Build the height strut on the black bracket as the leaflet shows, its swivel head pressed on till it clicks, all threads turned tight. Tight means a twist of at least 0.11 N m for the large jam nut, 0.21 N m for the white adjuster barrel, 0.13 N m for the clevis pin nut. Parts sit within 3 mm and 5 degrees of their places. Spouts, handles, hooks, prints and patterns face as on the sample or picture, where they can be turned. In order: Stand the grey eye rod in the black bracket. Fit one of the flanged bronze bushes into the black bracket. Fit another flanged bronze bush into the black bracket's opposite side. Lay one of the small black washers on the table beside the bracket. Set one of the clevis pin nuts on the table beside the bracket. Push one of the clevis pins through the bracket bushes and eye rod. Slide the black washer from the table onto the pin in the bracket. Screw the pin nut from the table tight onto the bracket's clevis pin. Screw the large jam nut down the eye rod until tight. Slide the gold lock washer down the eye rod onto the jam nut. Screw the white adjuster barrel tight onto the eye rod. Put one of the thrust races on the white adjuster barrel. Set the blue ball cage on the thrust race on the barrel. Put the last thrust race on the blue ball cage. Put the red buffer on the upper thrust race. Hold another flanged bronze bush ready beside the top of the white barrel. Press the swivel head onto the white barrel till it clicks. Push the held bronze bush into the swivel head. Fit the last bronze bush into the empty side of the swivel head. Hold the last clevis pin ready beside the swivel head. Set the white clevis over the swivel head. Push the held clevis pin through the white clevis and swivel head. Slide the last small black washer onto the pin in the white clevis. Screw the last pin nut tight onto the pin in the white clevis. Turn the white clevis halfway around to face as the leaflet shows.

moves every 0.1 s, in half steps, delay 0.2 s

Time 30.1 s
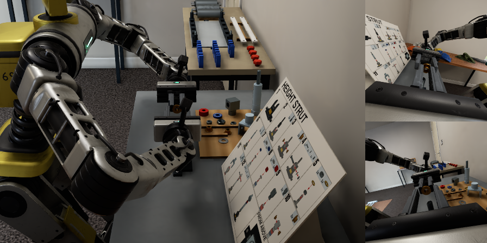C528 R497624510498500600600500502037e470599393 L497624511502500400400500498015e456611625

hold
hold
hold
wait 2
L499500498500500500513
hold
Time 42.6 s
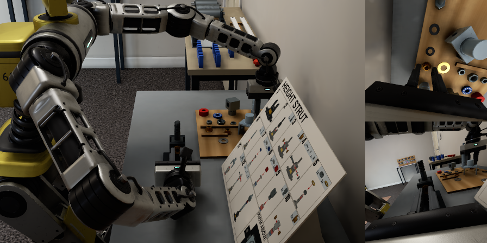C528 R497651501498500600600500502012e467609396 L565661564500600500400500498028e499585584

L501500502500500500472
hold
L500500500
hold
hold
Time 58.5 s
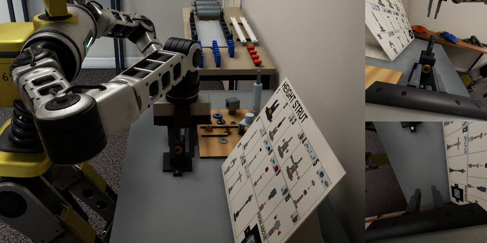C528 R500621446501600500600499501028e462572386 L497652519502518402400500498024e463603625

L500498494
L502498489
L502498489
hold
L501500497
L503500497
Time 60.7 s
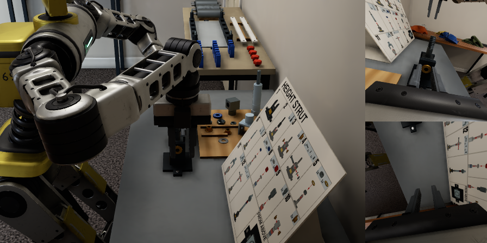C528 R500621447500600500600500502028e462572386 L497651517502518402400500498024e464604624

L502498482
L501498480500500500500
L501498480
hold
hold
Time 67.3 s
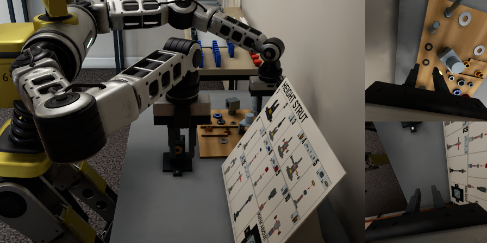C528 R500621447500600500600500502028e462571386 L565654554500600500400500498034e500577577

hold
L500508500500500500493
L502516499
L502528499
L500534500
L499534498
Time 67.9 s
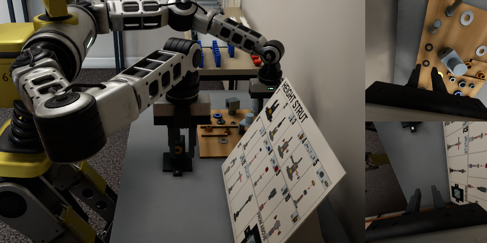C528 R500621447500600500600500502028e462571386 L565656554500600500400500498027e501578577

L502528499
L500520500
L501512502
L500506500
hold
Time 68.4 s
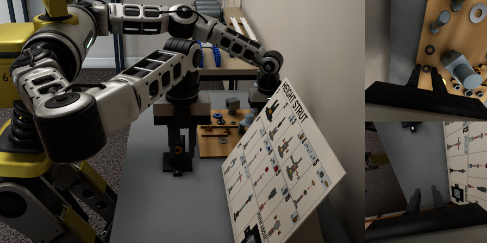C528 R500621447500600500600500502028e462571386 L565664554500600500400500498027e501584575

hold
L498504501500500500473
hold
L500502500
hold
hold
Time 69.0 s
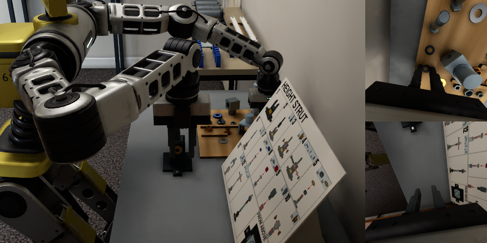C528 R500621447500600500600500502028e462571386 L565664554500600500400500498020e501584575

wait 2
L500492500
L500476500
L500450500
L497428499500502500500
L484408491501504502500
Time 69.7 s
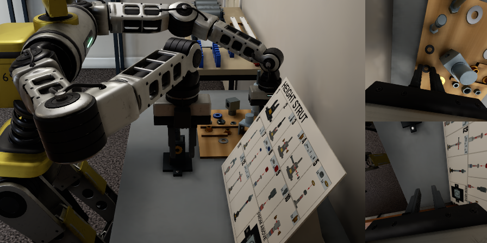C528 R500621447500600500600500502028e462571386 L565660554500600500400500498020e501582576

L468396483499508503500
L451396472498512501500
L438404466500514500500e472418534
L424420459501516502500e470424527
L410436451501520502500e470436522
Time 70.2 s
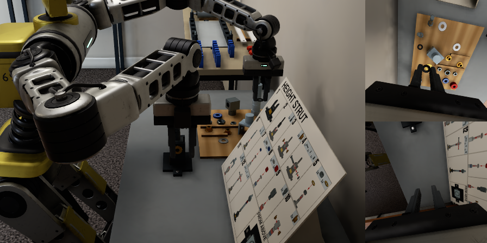C528 R500621447500600500600500502028e462571386 L557634549500600500400501505020e497564584

L402456446501522502500e472448517
L399470443499522503500e476458511
L396484441499524503500e482466503
L393492440500524500500e485470495
L393498440500524500500e490474485
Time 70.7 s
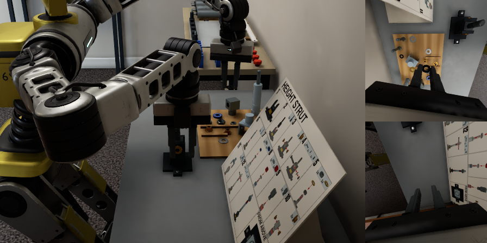C528 R500621447500600500600500502028e462571386 L531620534500600500403500525020e490547590

L393504438499524503500e495478476
L393510440499524503500e500482466
L395514440498524501500e502482456
L398524441498524501500
L401536444501522502500
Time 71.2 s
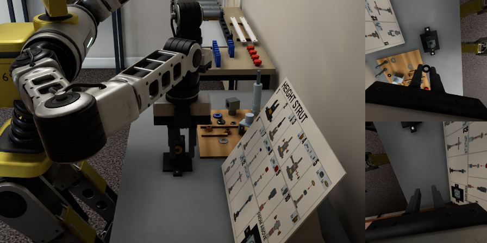C528 R500621447500600500600500502028e462571386 L502621518500600500411500546020e487539584

L415560451501518502500
L432584462498516501500
L455604477498510501500e522536423
L476612488498506501500e521546427
L491608493
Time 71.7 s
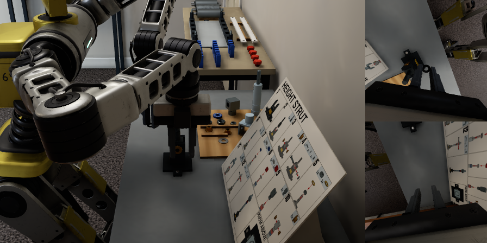C528 R500621447500600500600500502028e462571386 L479637505500600500421500562020e491540565

L499596498
L500574500e517558476
L500550500e516552498
L501530502e514542508
L503516501e510528509
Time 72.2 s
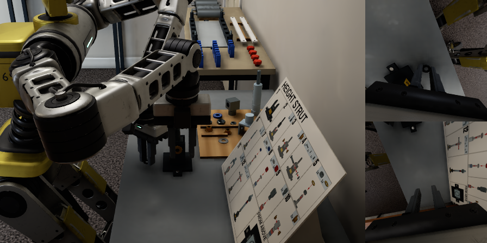C528 R500621447500600500600500502028e462571386 L476663504499600500422500563020e497555551

Le504514505
L500502500
hold
hold
L500500500
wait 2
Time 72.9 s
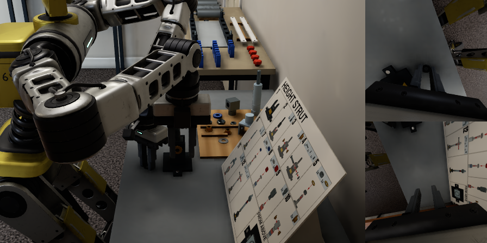C528 R500621447500600500600500502028e462571386 L477666504500600500422500563020e499562552

hold
L500500500500500500513
hold
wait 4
L500490500
L500476500500500500490
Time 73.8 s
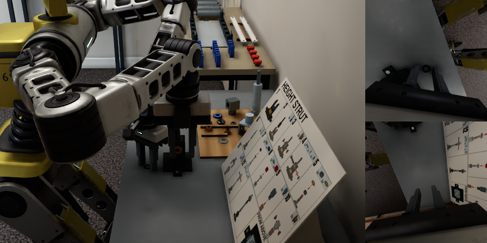C528 R500621447500600500600500502028e462571386 L477666504500600500422500563033e499562552

L503450501
L507428506500498500500
L519414527500490500500
L536412548500484500500
L553428570500478500500
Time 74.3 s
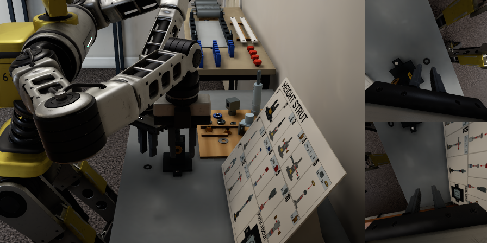C528 R500621447500600500600500502028e462571386 L478653505500600499421500562023e497555557

L565450584501472502500
L570472593503468501500e467486605
L574486598502468499500e465496593
L576496597500468500500e465508588
L574504598500466500500e469530587
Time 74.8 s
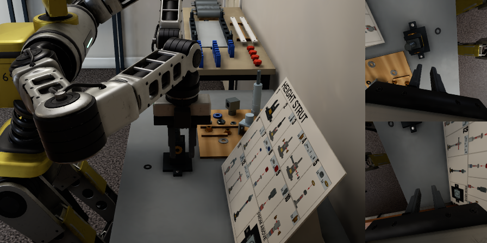C528 R500621447500600500600500502028e462571386 L492638524500600500410500543023e490545586

L574512598502466499500e474552583
L573524596502468499500e478562571
L565540584502472499500e485564551
L555550571502478499500e491556533
L539548551502484499500e499542515
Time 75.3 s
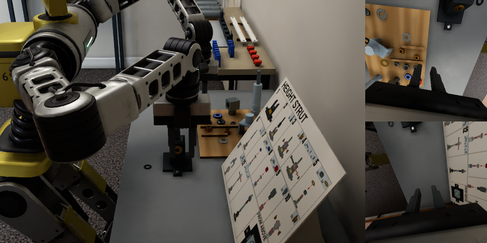C528 R500621447500600500600500502028e462571386 L514641554500600499400500510023e481555609

L525540531500490500500
L512532515499494498500
L503524503
L499514498
hold
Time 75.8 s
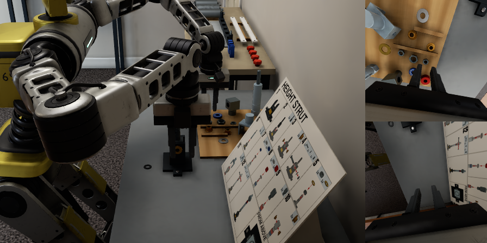C528 R500621447500600500600500502028e462571386 L522652564500600499400500498023e481566614

L500500500
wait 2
L502506499500508500500
L502514499500516500500
L501524497500520500500e506518498
L499534498500518500500e507532497
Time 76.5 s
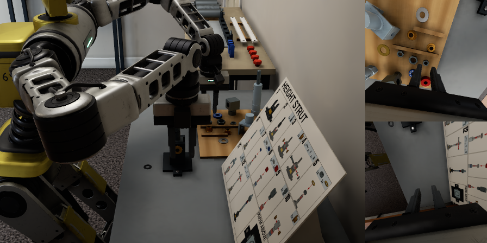C528 R500621447500600500600500502028e462571386 L522654564500600500400500501023e481567614

L500534500500510500500e504530500
L500526500
L500518500
L500512500
hold
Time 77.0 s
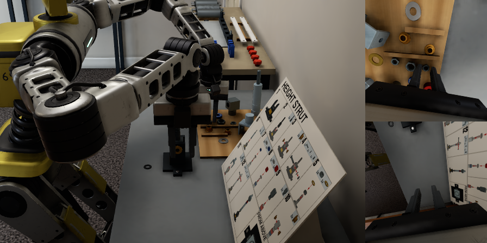C528 R500621447500600500600500502028e462571386 L522662564500600500401500513023e483573614

L500502500
L500500500500500500478
hold
hold
hold
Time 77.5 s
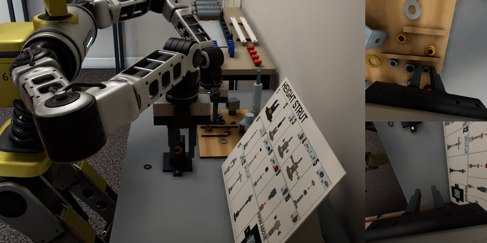C528 R500621447500600500600500502028e462571386 L522663564500600500401500513016e483574613

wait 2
L500490500
L499476498
L497462493
L492450486
L484432476
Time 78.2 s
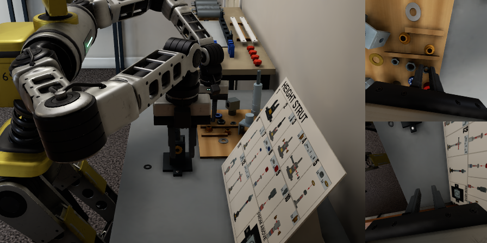C528 R500621447500600500600500502028e462571386 L522660563500600500401500512016e482572614

L476416466501498502500
L469408454501496502500e498450488
L462410442500496500500
L453424428500496500500
L446442416501496502500
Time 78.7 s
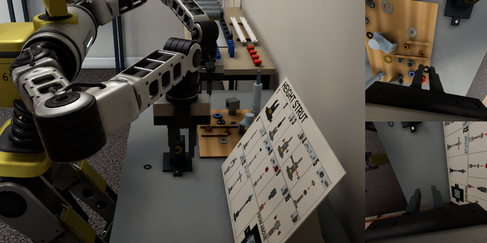C528 R500621447500600500600500502028e462571386 L516638554500600500401500511016e481563613

L441462407501494502500
L437480404500494500500e533466429
L437494402498494501500e534472416
L436506400498494501500
L437520402498494501500
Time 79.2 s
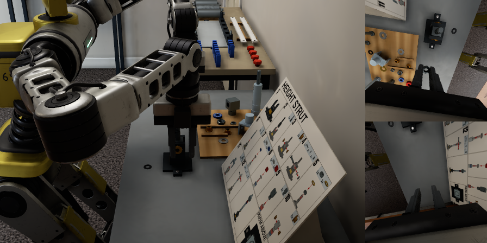C528 R500621447500600500600500502028e462571386 L500626530500600501400500506016e487552600

L439536408500494500500
L444556416500494500500
L452576426
L462590440497496499500
L469596452497496499500e510548421
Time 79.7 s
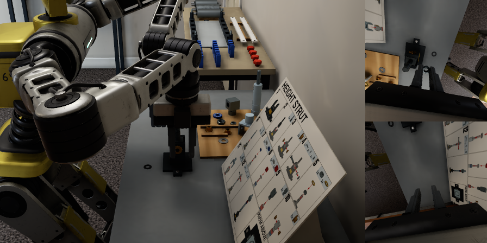C528 R500621447500600500600500502028e462571386 L485635506500600501400500501016e496552571

L478586466
L487572477
L494558490
L497546497
L500530500
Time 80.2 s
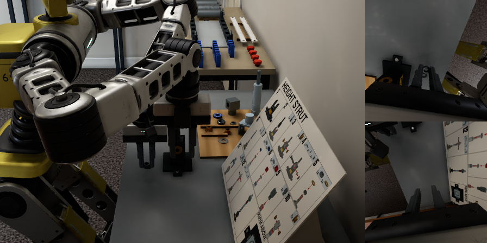C528 R500621447500600500600500502028e462571386 L477660494500600500400500499016e499565551

L503516501
L501506502
hold
hold
L500502500500500500513
hold
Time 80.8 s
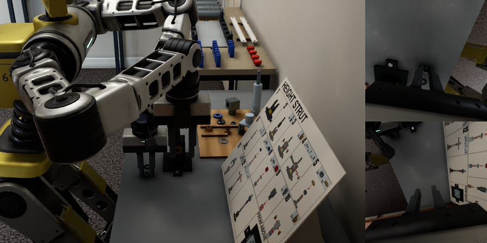C528 R500621447500600500600500502028e462571386 L477665493500600500400500499016e500570549

hold
hold
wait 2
L500490500
L501476502500500500493
L508460503
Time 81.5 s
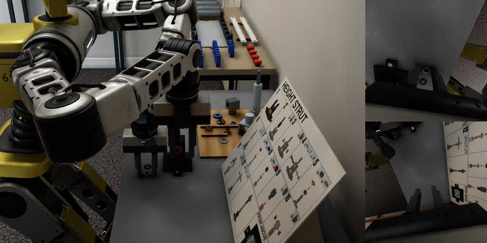C528 R500621447500600500600500502028e462571386 L477665493500600500400500498029e500570549

R500498500 L517448506501498502500
R499490503 L526426511
R498476507 L535406514500498500500
R497456514 L543396518500496500500
R498436522 L550394519500496500500
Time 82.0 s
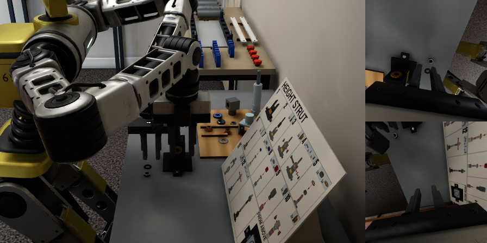C528 R500619447500600500600500502028e462571386 L481650495499600500400499497022e499562555

R496416534 L563400525500496500500e484454553
R494406545 L574412531502496499500
R491414561 L588430535500494500500
R487434572e545444551 L601448538500494500500
R486468576 L609466544500494500500
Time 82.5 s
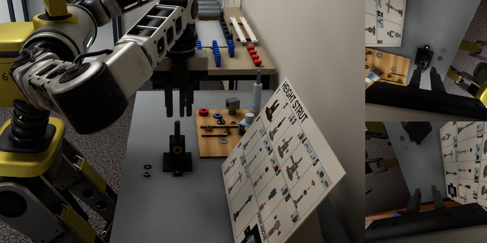C528 R499601454501600500600499502028e468562391 L496625501500600500400500494022e495549571

R488506575 L612482545500492500500
R491548570 L614496546502492499500
R490582564 L614504546502494499500
R490598553e540520538 L614510546502494499500
R492602542 L613516544499492498500
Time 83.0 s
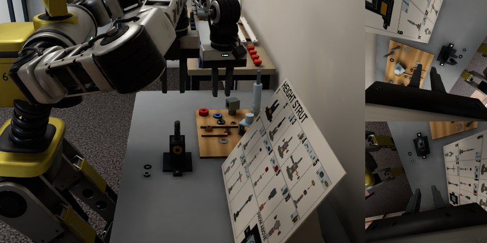C528 R495599476500600500600500502028e481553405 L529616515499600500401499487022e496552578

R494592530 L611526543499492498500
R497574520 L606538541501494497500
R498550511 L588554535501496497500
R498530507 L572566526501496497500
R500514504 L547572516501496497500
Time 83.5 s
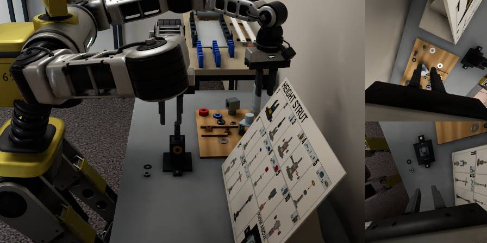C528 R494623486500600500600500502028e491561414 L559623527499600500402499480022e500563571

L522574507
R500500500 L509560501
L503540497
L501520497
L499508498
